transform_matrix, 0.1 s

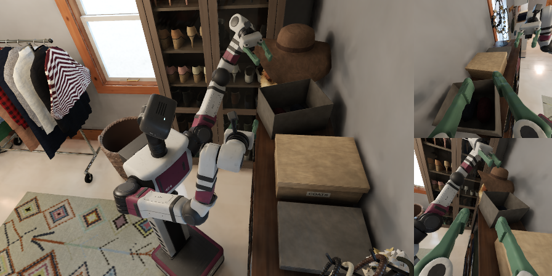R 372 171 1594, -38 89 -26, 92 39 -1, 54. L 266 455 1669, 84 -44 -32, -47 -88 -5, 39. Camera 725 -377 2193, -49 50 -71, 77 63 -9
right matrix: -0.097 0.919 -0.381 0.372 0.244 0.393 0.887 0.171 0.965 -0.007 -0.263 1.594; gripper: 0.054
left matrix: 0.260 -0.474 0.841 0.266 -0.193 -0.879 -0.436 0.455 0.946 -0.049 -0.320 1.669; gripper: 0.039

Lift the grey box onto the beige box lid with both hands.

right matrix: -0.097 0.919 -0.381 0.372 0.244 0.393 0.886 0.172 0.965 -0.007 -0.263 1.579
left matrix: 0.260 -0.475 0.841 0.266 -0.193 -0.879 -0.437 0.454 0.946 -0.049 -0.320 1.655
